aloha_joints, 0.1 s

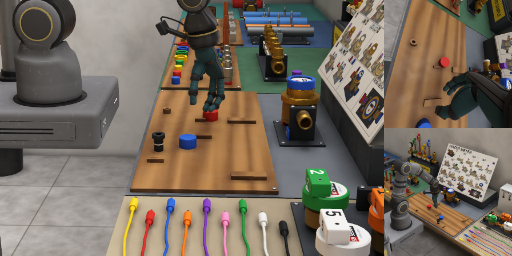R joints 4 5 0 131 4 33 -56, 372 -30 893, -23 -43 -87, 64 61 -47, 34, tips 13 16 104, 20 62 105, 6 63 105. Torso joints 531. Base. Camera 389 -1261 1264, -3 95 -32, 100 3 0
[0.075, 0.095, 0.000, 2.282, 0.072, 0.568, -0.973, 0.42, 0.013, 0.016, 0.104, 0.020, 0.062, 0.105, 0.006, 0.063, 0.105, 0.531, 0.000, 0.000, 0.000]

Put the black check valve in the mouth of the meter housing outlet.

[0.298, -0.012, -0.129, 2.443, 0.599, 0.576, -1.683, 0.42, 0.013, 0.016, 0.104, 0.020, 0.063, 0.106, 0.006, 0.063, 0.105, 0.531, 0.000, 0.000, 0.000]
